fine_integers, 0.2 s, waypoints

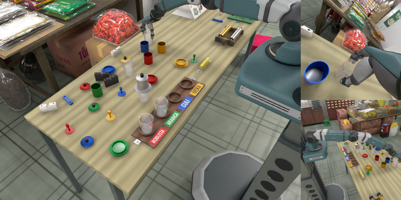R 829 -152 63, 1 0 -100, 98 -21 1, 61, tips 15 8 124, 24 82 125, 6 85 125. Base. Camera -43 754 775, 49 -50 -71, -74 -67 -5
82910,-15198,6298,24360,19654,126,6055,1494,784,12404,2397,8171,12496,623,8506,12514,0,0,0

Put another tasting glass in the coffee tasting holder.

82865,-15183,6018,24359,19641,123,5126,1494,1365,12403,2397,7672,12496,623,8010,12514,8,0,-1
